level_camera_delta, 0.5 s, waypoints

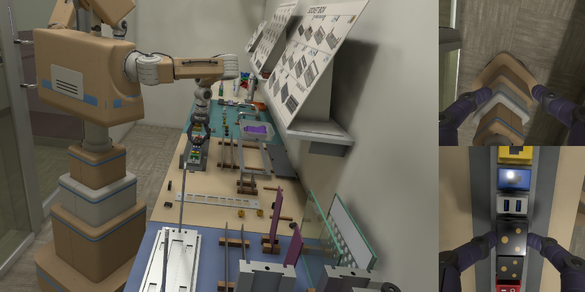R -38 576 1336, -2 100 -6, -100 -2 1, 28, tips 0 -23 146, 0 22 146. L -501 344 1638, 0 100 0, 97 0 25, 45, tips 0 31 146, 0 -31 146. Base. Camera 627, 5 40 91, 99 -12 0

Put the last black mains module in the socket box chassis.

R500514503485501500486t500516495i500477492 L500500500500500499499t500500500i500500500 B500500500
